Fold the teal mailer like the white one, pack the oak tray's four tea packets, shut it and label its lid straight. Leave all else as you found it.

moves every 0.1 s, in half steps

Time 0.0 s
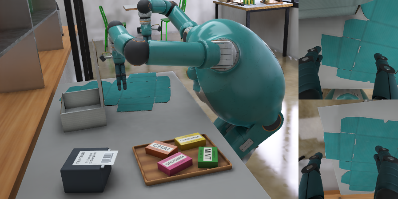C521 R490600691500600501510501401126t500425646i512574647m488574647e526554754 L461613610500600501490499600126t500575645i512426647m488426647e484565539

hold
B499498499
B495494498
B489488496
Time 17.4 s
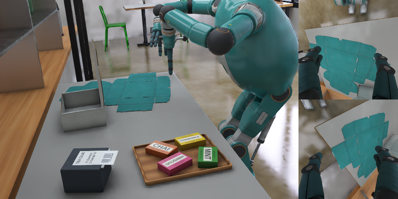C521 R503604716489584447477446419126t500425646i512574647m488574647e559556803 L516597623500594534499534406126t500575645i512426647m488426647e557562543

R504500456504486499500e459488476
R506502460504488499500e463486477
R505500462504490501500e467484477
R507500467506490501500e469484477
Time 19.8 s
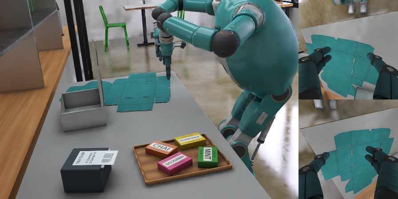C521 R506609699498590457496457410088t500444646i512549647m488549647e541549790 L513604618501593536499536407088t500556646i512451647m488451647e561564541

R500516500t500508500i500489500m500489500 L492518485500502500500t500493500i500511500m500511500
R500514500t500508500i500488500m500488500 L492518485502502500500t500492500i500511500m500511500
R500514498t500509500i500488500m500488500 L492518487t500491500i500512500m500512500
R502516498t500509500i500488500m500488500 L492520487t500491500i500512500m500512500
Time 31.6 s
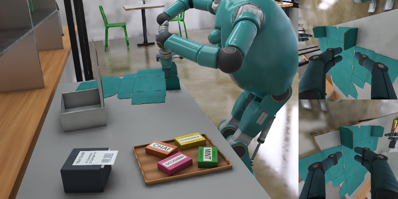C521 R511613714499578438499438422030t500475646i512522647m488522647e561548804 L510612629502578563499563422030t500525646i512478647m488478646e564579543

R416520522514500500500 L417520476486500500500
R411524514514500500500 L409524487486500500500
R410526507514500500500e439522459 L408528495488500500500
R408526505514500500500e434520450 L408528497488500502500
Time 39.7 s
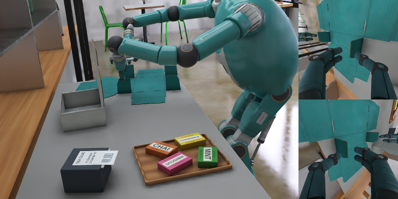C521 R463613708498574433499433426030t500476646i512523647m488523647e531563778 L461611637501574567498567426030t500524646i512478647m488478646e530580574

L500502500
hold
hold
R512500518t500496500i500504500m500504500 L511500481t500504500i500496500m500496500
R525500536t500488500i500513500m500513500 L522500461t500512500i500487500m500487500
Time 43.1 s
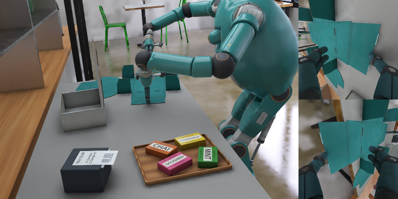C521 R491626731499575433499433425102t500439645i512558647m488558647e556562801 L489624611501575566499566425102t500561645i512442647m488442647e559585548

R499490492 L500498514
R499486496t500504500 L500492514504500501500
R500480502496500501500t500505500 L500484512508500499500t500497501
R501476508492500501500 L499476510512500500500t500495501
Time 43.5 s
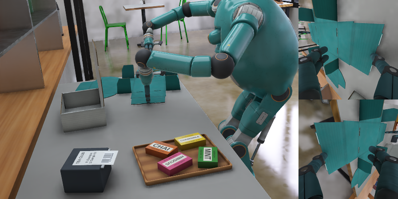C521 R491623731499574433499433426103t500438645i512558647m488558647e557561801 L489622612501574567499567426106t500565645i512442647m488442647e559585548

R501468508486500500500 L500466512516500500500t500493501
R500460502482500501500t500505501e513492508 L500460514518500501500t500492501
R501454490478500501500t500507501e509494505 L499452520522500499500t500490502
R499450476476500501500e506500503 L500450530526500500500t500488502
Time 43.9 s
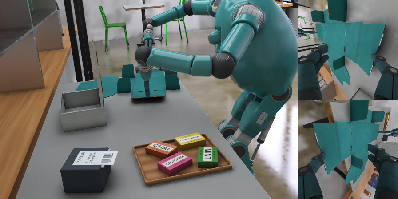C521 R491615732498566425499425434105t500436644i512558647m488558647e559559803 L489614614501567574499574433107t500566644i512442647m488442647e559585548

R500454458476498501500t500510502e496508497 L501452547526500500500t500486503
R499462447478498499500t500511502e491510495 L502460557522502499500t500485503
R501474466490498499500 L501476538510502499500t500484503
R502490502506500499500t500506502 L500492500496500499500t500491501
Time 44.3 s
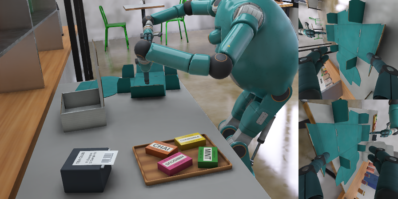C521 R491606724499558419499419442096t500445646i512558647m488558647e558559802 L489605622502559581499581441094t500553646i512442647m488442647e557586549

R500514542518502501500t500498500 L500512458484500500500t500502500
R503546563524500499500t500495500 L501542434476500501500t500507499
R501572563518500499500t500495499 L499570437482500499500
R499580550508500499500t500497499 L499580451492500501500t500505499
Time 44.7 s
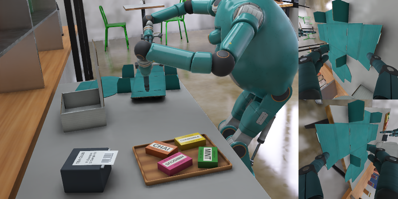C521 R491614736499569428499428431098t500443646i512558647m488558647e560557803 L489612611501569572499572431098t500557646i512442647m488442647e559583547

R499570524508500499500 L499572476492500499500
R500546500514500500500e491504495 L500546498486500500500
R500524484512500502500 L500524514e493496503
R499510478 L501510522
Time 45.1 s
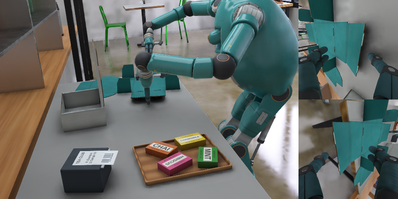C521 R491625737499574433499433426100t500441645i512558647m488558647e559560802 L489624609501574567499567426100t500559646i512442647m488442647e560586547

R499502476 L500502526498500500500
R499500476498500498500 L500502526500500500500
R499494480492500499500 L501496522508500501500
R498488486486500500500 L500490516514500500500
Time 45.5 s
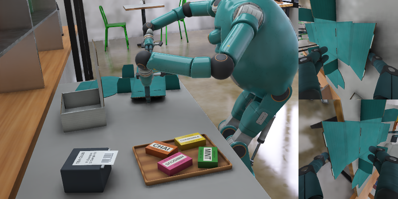C521 R491625732499573432499432427100t500441645i512558647m488558647e557561801 L489624614501573568499568427100t500559645i512442647m488442647e559587549

R499478492 L499478510512500500500
R501470492 L501470508
R502464488 L501464510
R500462484 L500460514
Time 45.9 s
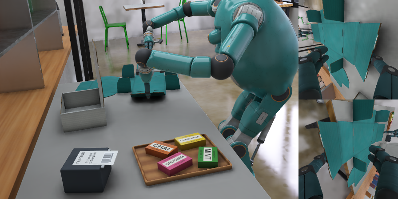C521 R491619730499570429499429430100t500441645i512558647m488558647e558560802 L489618616501570572499572430101t500560645i512442647m488442647e558586549

R501458482 L499456520
R499456478 L500456526
R499448464e489478494 L501448536t500499500
R499442449498500500500e485476492 L501442551
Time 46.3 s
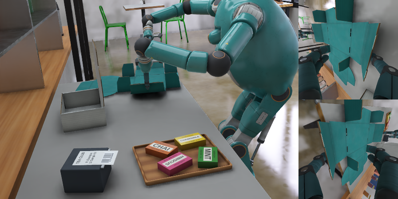C521 R491609725499570429499429430101t500440645i512558647m488558647e556556801 L489608622501570571499571430102t500561645i512442647m488442647e555583549

R501444439t500501501 L499446561
R502454432 L500454569t500498501
R499464423 L501462577502500500500t500497501
R499474419t500503501 L501474579
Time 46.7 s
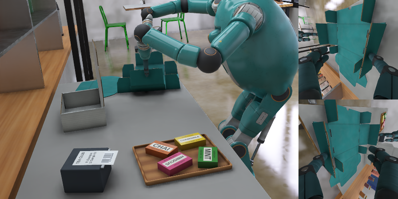C521 R491599710499570429499429430102t500439646i512558647m488558647e551554798 L490598636501570571499571430102t500561645i512442647m488442647e547581554

R499484421 L501484579
R498494429t500503501e462500468 L500494573t500497500e467500532
R498502445t500502500 L500502555
R500504470 L500502528
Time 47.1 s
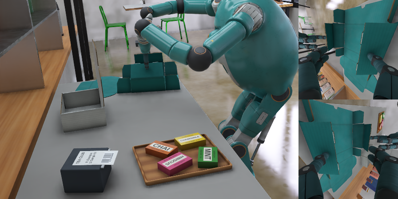C521 R490597696499570429499429430099t500442646i512558647m488558647e543554791 L490595651501570571499571430099t500558646i512442647m488442647e540581561

R502502529 L500502470
R503502581 L499502419
R502510589t500498499 L500510411t500501500
R500520573e537496527 L498520427t500502500
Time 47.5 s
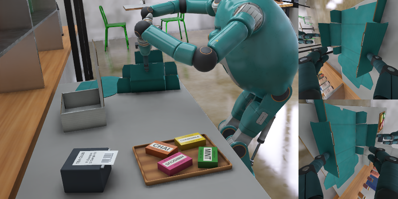C521 R491598707499570428499428430098t500443646i512558647m488558647e549554797 L490596639501570572498572430098t500557646i512442647m488442647e546580555

R499526563 L497526437t500502500
R499522563t500498500 L499522437t500502500
R500506573 L500508429
R501494575 L499494425
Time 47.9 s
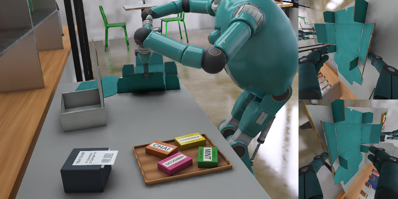C521 R491601721499570428499428430101t500440645i512558647m488558647e556554801 L489600625501570572499572430100t500559646i512442647m488442647e553580550

R501492551t500501500 L499490449
Rt500501500
R500500502 L500502498
L500502500
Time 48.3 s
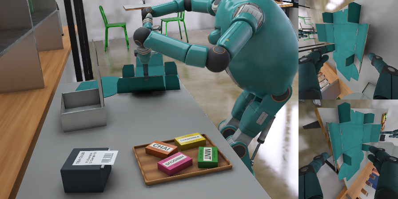C521 R491601728499570428499428430100t500441645i512558647m488558647e558553803 L489599619501569572498572431100t500559646i512442647m488442647e555579548

R505496497t500504500i500496500m500496500 L500498498498500500500
R531482484496500501500t500512500i500489500m500489500 L501484492486500500500
R559466472492500501500i500489500m500489500 L502470486472500500500
R574464466490502499500t500508500i500489500m500489500e546464519 L502464486465502501500
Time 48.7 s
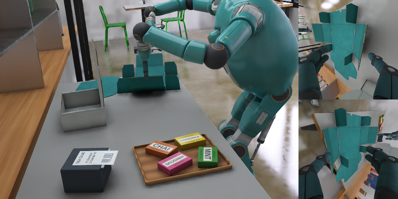C521 R497597725499567426499426433082t500450645i512550647m488550647e563550805 L489596617501577564498564423100t500559646i512442647m488442647e553574547

R574474460490502499500t500505500i500489500m500489500e544462516 L503470494466502499500
R567496453488500498500t500504500i500488500m500488500 L503488525468500499500
R562518446486500496500t500506500i500488500m500488500 L504506557470500500500
R561530442487500494500t500507500i500488500m500488500 L505518581472500500500
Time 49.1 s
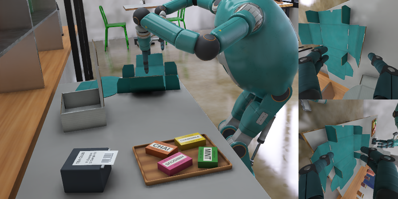C521 R512595715499561421497421439063t500456645i512536647m488536647e570545807 L490594621501590544498544410100t500559646i512442647m488442647e545568552

R561534440487500494500t500510500i500495500m500495500 L503524593472500500500
R561534440489500494500t500512500i500495500m500495500 L505528596472500500500
R561534440489500494500t500502500i500497499m500497499 L504528598472500500500
R561534440487500494500t500508498i500490498m500490498 L504526598474500500500
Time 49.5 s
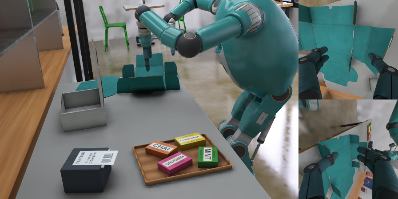C521 R526602701501554416494416446045t500467645i512529647m488529647e569550807 L491599641501597523498523403100t500559646i512442647m488442647e530568569

R556532445487500494500t500502500i500499500m500499500 L505528596474500500500e446486597
R535520465t500508499i500496499m500496499 L505530592473500502500e452470596
R514506488t500501501i500503501m500503501 L504536583473500502500e460474595
L504556557484500500500
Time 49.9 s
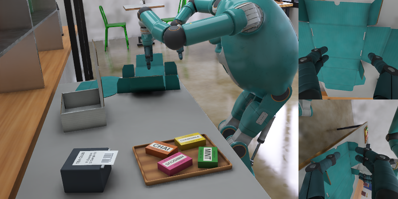C521 R534606693502548413491413452036t500472645i512525646m488525646e567555807 L492606659500600503498503400100t500559646i512442647m488442647e519564590

L501574533494500499500
L501590510
L500588500500500502500
L502556498
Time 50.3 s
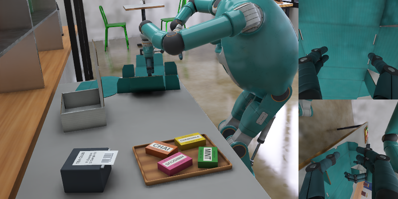C521 R534606693502549413491413451040t500471645i512527647m488527647e567555807 L492624663500600499498499400100t500559646i512442647m488442647e520572594

L500518500
hold
hold
R500530498 L500530500
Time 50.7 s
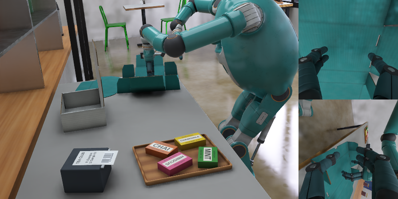C521 R534606694502549413492413451040t500471645i512527647m488527647e567555807 L492626664499600500498500400100t500559646i512442647m488442647e520573594

R498558498 L500558500
R498568498e487540492 L500556498
R496562497500502500500 L500534500
R486538498 L500532498
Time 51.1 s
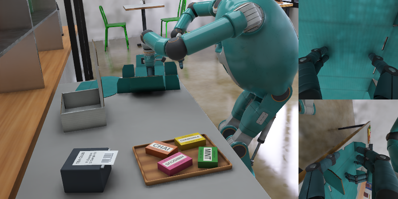C521 R534620693502548412491413452040t500471645i512527647m488527647e565563805 L492633664499600500498500400101t500561645i512443646m488443647e521577594

R472510500
R472492500 L501532496498500498500t500498501
R482486499
R484480498500500502500 Lt500497501
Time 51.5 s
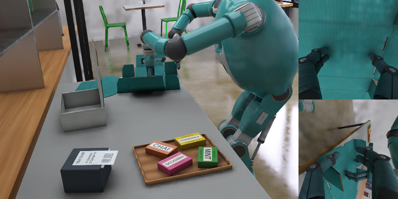C521 R529618693502549413491413452040t500471645i512527647m488527647e563564805 L492633664499600500498500400101t500561645i512443646m488443647e521577594

R478476495499500504500 Lm500498500
R471472494499500504500
R464472495499500504500t500501500 Lt500496501i500498501
R458472496501500506500 Lm500498500
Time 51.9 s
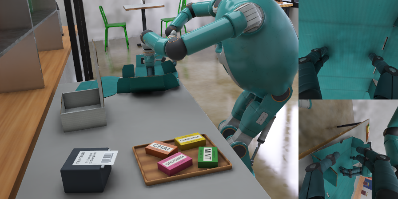C521 R524613692500548412494413452040t500470646i512527647m488527647e562563804 L492633664499600500498500400101t500560645i512443646m488443646e521577594

R454474498501500506500 Li500498501
R449480501499500506500 Lt500496502i500498501m500498500
R445488502499500506500e481500489
R445494502501500508500 Lt500496502i500498501m500498500
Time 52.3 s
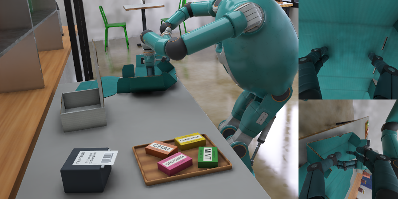C521 R515608691498549413497413451036t500474645i512527647m488527647e558562802 L492633664499600500498500400101t500560646i512442646m488441647e521577595

R445500502t500496501
R447508503499498506500 Lt500495501m500501500
R449512501499498506500t500495501
R455516502499500506500t500494501 Li500497501
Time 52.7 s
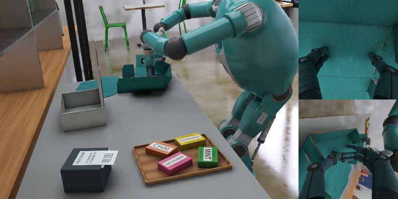C521 R505608692496549413501413451037t500474645i512527647m488527647e554564799 L492633664500600500498500400101t500560646i512442646m488441647e521577595

R459520502
R467520503497500504500t500494500
R476520501t500494500 Lt500495501
R492512501t500494500
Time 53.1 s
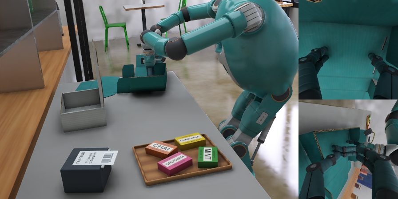C521 R499611692495549413503413451038t500472645i512527647m488527647e552568797 L492633664500600500498500400101t500560645i512442647m488442646e521577595

R510504499500500498500
R535496499499500494500e514482514
R555492500499500492500
R571498500499500490500
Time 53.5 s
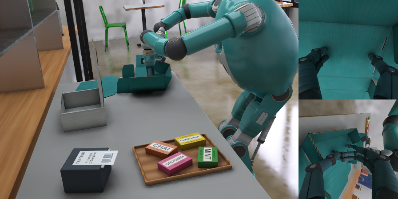C521 R508608692496550413501413450039t500471645i512527647m488527647e554564799 L492633664500600500498500400101t500559645i512442647m488442646e521577595

R577508499497500490500t500495501
R569514498497500490500 Li500498500
R555510498497498492500
R525488495t500497501
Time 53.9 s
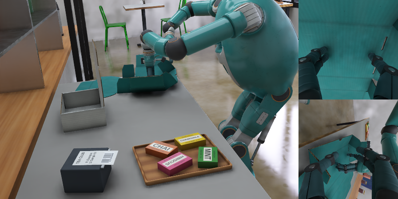C521 R522608691499549413496413451043t500467646i512527647m488527647e560561803 L492633664500600500498500400101t500560645i512442646m488442646e521577595

R492466497t500502500e496476499
R453460503499500504500t500504500e487482494 Lt500494502
R420464511501500508500t500504499e478500487 Li500498501
R407472513501500510500e470510482
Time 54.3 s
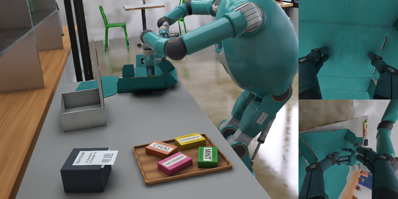C521 R510600692497549413500413451040t500470646i512527647m488527647e558558802 L492633664500600500498500400101t500559646i512442646m488442646e521577595

R405478513498500512500e467512479 Lt500494501
R402488510498500512500e463520475
R398496506500500512500e456522468
R398500504500502512500e453522461
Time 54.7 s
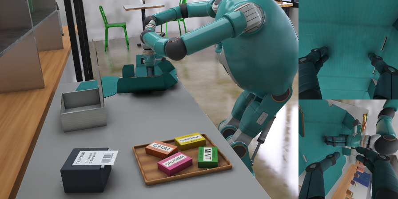C521 R489597694494548413508413452039t500471645i512527647m488527647e549562796 L492633664500600500498500400101t500559646i512442646m488442646e521577595

R399506502501502510500e453522459
R398508504500502512500e452522453 Lm500501501
R398514504500500512500e453524449
R400518504501502510500
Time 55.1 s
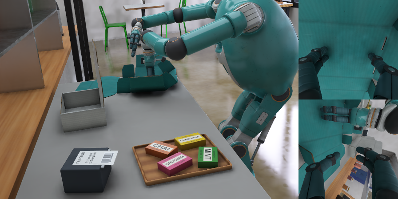C521 R468599695490547412515414452039t500471645i512527647m488527647e539567786 L492633664500600500498500400101t500559645i512442647m488442647e521577594

R402528504501502510500
R402532506501502510500
R408532505501502510500
R441522504 Lm500502500
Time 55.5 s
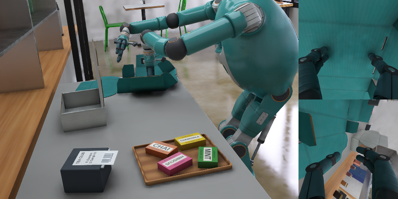C521 R449605695486546412521415452039t500471645i512527647m488527647e529573771 L492633664500600500498500400101t500559645i512442647m488442647e521577594

R477510503502502502500
hold
hold
hold
Li500499501
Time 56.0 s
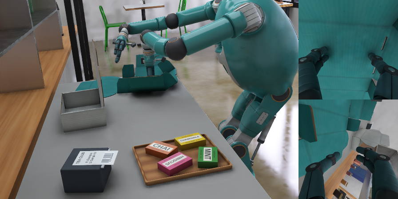C521 R449605695485547413522416451039t500471645i512527647m488527647e528573769 L492633664500600500498500400100t500559645i512442647m488442647e521577594

R494504501
R492506501
hold
hold
R496506501 Lm500501500
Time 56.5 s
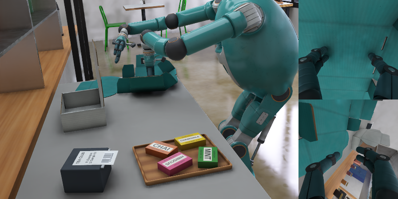C521 R448606695485547413521416451039t500471645i512527647m488527647e528573768 L492633664500600500498500400100t500559645i512442647m488442647e521577594

R496524499e499504496 Lt500493501
R494544499e499514490
R494554499e498522484
R494556499
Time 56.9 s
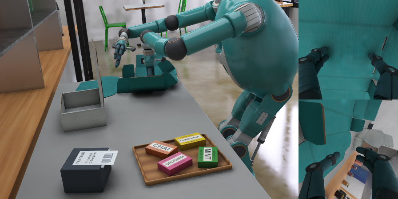C521 R448613695485547413521415451039t500471645i512527647m488527647e527576766 L492633664500600500498500400100t500559645i512442647m488442647e521577594

R494554497 Li500499500
R496550497
R508530499
R520508499
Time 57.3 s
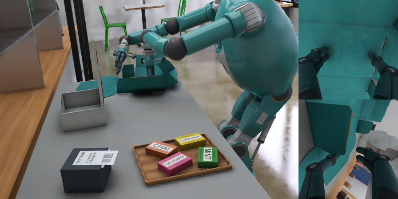C521 R448622695486547413522415451039t500471645i512527647m488527647e528581763 L492633664500600500498500400100t500559645i512441646m488442646e521577595

R520496501
R510490499500500498500
R509484495 Li500500501m500500501
R513480494501500496500 Lt500493502
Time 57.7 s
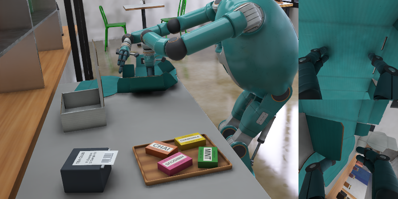C521 R452619694486547413521415451040t500471645i512527647m488527647e530580769 L492633664500600500498500400100t500559645i512442646m488442646e521577595

R523476495499500496500
R529474494499500494500e513480534 Li500500501
R535478493t500501500
R539480493501500494500
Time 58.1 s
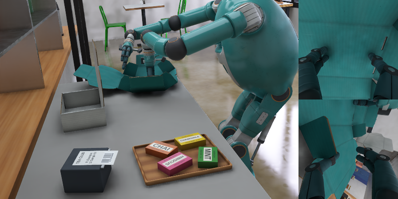C521 R458613693486547413519415451040t500470645i512527647m488527647e533577775 L492633664499600500498500400100t500559646i512442646m488443647e521577594

R543484496499500492500t500502500
R545490498499500492500
R547496499
R545502498499500494500 Lt500493501
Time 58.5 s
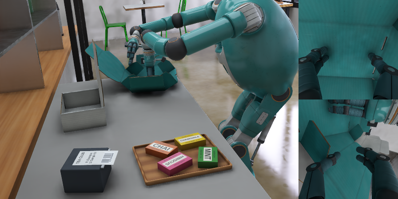C521 R467609693488548413516414451038t500473645i512527647m488527647e537574782 L492633664499600500498500400100t500559646i512442647m488442647e521577594

R545510498499500492500e520492527 Li500500501
R543514498499500492500t500498501e519492523
R538518499 Lm500499500
R535520499499500494500t500497501
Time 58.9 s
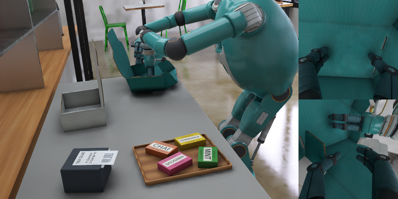C521 R477610692490548413513414451037t500473646i512527647m488527647e542572787 L492633664499600500498500400100t500559645i512441647m488442647e521577594

R528520500t500496501
R520518501501500496500t500496500
R510514501t500496500
Rt500496500
